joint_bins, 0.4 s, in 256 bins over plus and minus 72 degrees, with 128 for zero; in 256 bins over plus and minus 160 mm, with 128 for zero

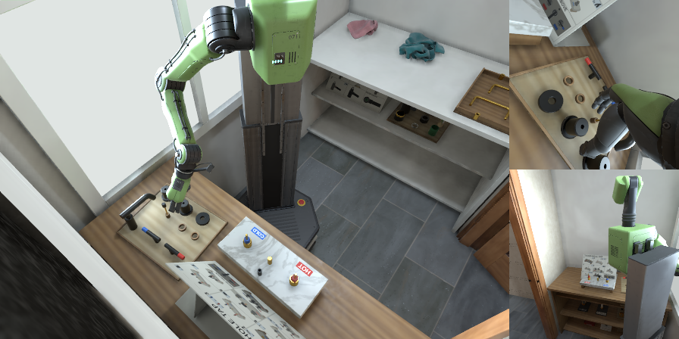R joints -34 37 110 -64 48, 240 -402 96, -29 -16 -94, 85 -50 -18, 70, tips 15 4 124, 24 91 125, 6 88 125, -10 40 66. Torso joints 932. Camera 971 -190 1160, -61 6 -79, 14 99 -3

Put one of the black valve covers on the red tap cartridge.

129 127 126 130 126 150 128 131 128 128 124 128 128 126 128 128 128 128 128
